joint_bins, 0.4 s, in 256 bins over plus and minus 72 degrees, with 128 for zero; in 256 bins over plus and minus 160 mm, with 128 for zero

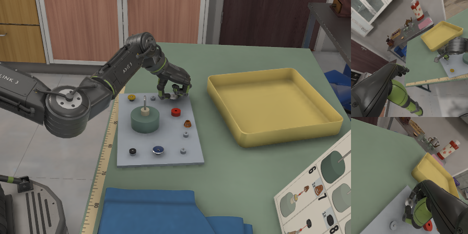R joints 66 34 -66 83 43 -71 46, 625 -178 12, 1 0 -100, 100 1 1, 11, tips 18 28 106, 18 64 108, 6 44 69, -10 41 62, -21 40 56. L joints 122 25 -79 105 88 -99 80, 425 37 321, 0 0 -100, -100 0 0, 96, tips 15 12 123, 21 -106 124, 4 -106 125, -13 -107 122, -28 -104 102. Torso joints 298. Base. Camera 241 -1106 674, 31 75 -59, 93 -36 4

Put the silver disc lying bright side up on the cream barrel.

129 128 129 129 129 127 128 17 128 128 128 128 128 128 128 128 128 128 128 128 128 128 128 128 128 128 128 128 128 128 255 128 128 128 128 128 128 128 128 128 128 128 128 128 128 128 128 128 128 128
